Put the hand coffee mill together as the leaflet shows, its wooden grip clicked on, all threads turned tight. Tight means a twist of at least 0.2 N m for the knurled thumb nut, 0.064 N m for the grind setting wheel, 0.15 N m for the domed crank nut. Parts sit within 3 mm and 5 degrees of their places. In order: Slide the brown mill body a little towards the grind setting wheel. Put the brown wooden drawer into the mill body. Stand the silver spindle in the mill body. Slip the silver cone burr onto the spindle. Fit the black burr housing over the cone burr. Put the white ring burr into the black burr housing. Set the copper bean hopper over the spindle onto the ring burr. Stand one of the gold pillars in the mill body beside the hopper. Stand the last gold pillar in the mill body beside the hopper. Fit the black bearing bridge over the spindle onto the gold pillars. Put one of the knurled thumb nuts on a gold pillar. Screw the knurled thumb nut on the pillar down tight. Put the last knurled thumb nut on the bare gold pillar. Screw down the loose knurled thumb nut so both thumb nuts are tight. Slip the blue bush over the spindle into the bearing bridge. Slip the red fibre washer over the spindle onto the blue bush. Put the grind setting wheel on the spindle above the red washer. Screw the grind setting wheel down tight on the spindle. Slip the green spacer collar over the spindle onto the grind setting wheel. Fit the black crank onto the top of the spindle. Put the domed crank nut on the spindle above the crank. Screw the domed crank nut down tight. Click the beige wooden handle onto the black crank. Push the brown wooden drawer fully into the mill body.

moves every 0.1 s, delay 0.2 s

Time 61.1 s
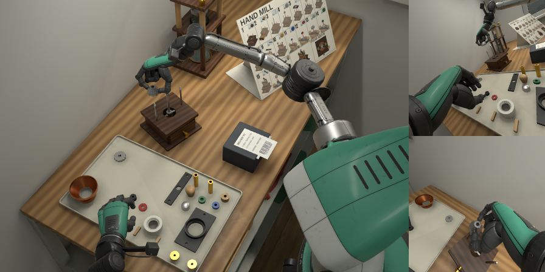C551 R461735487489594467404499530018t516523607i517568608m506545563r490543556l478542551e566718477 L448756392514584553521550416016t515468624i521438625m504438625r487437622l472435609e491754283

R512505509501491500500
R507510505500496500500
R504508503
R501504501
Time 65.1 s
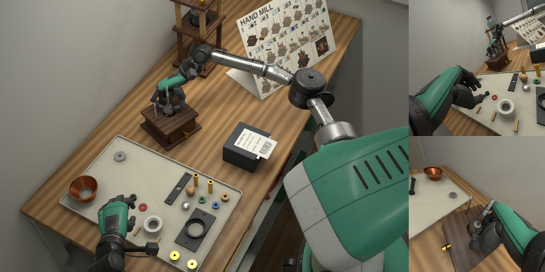C551 R468767493496593465401501512018t516523607i517568608m506545563r490543556l478542551e571728479 L448756392514584553521550416016t515468624i521438625m504438625r487437622l472435609e491754283

R500503500
hold
R500500500
hold
hold
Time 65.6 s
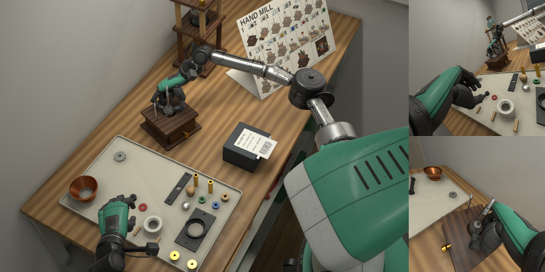C551 R468767493496593465401501512018t516523607i517568608m506545563r490543556l478542551e571728479 L448756392514584553521550416016t515468624i521438625m504438625r487437622l472435609e491754283

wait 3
Rt502512496i502488495
Rt501506498i501494498
Rt500499500i500500501
Ri500501500
Rt500498500i500502500
Rt499497500i499503500
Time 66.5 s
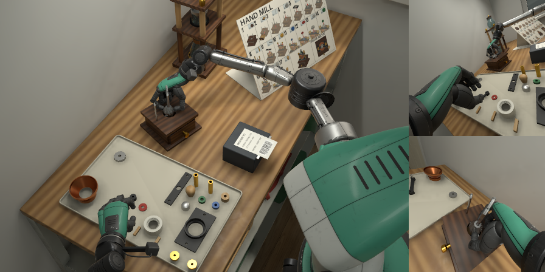C551 R468767493496593465401501512019t517523607i517568609m506545563r490543556l478542551e571728479 L448756392514584553521550416016t515468624i521438625m504438625r487437622l472435609e491754283

Rt499496500i499504500
Ri499506499m500499505r500499502l500499503
Ri500504499m500499506r500498506
Rt500500499m500500506r500498504l501498506
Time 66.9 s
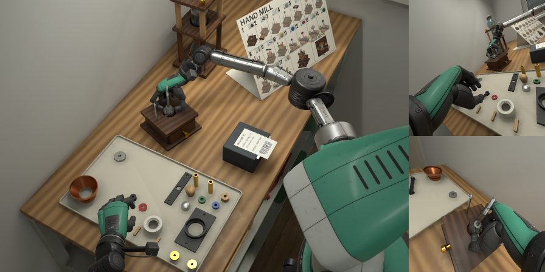C551 R467767493496593465401501512025t516519607i516573608m506545564r490543556l478541552e571728479 L448756392514584553521550416016t515468624i521438625m504438625r487437622l472435609e491754283

Rm500500506r500497504
Rm500499505r500498504l500500503
Rm500499504l500500502
hold
